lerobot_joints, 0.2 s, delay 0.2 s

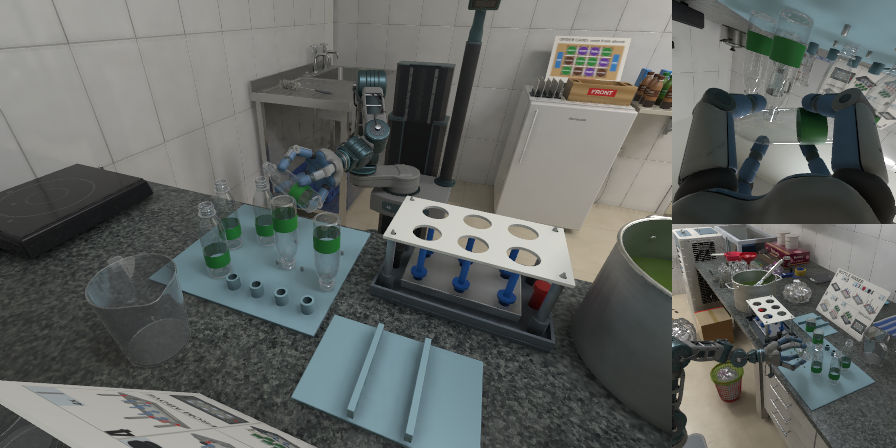R joints 64 -87 13 116 47 -28 -35, 699 -148 138, 96 -29 -1, 26 84 47, 69, tips 0 -44 157, 44 0 157, 0 44 157, -44 0 157. Torso joints 347. Base. Camera 1309 201 484, -78 -30 -55, -37 93 1
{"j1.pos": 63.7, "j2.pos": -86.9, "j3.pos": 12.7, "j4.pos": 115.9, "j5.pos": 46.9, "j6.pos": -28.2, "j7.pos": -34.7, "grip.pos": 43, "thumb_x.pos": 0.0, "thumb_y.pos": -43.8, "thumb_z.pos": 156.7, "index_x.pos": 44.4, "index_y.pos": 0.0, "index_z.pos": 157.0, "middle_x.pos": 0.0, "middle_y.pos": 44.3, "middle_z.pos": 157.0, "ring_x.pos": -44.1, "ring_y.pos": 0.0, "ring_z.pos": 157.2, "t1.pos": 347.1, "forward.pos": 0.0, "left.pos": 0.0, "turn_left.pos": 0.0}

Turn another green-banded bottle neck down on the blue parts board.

{"j1.pos": 60.8, "j2.pos": -86.6, "j3.pos": 16.7, "j4.pos": 110.0, "j5.pos": 45.1, "j6.pos": -27.3, "j7.pos": 2.7, "grip.pos": 34, "thumb_x.pos": 0.0, "thumb_y.pos": -40.2, "thumb_z.pos": 156.5, "index_x.pos": 36.5, "index_y.pos": 0.0, "index_z.pos": 155.7, "middle_x.pos": 0.0, "middle_y.pos": 36.6, "middle_z.pos": 155.7, "ring_x.pos": -37.1, "ring_y.pos": 0.0, "ring_z.pos": 155.8, "t1.pos": 347.1, "forward.pos": -0.2, "left.pos": 0.0, "turn_left.pos": 0.0}
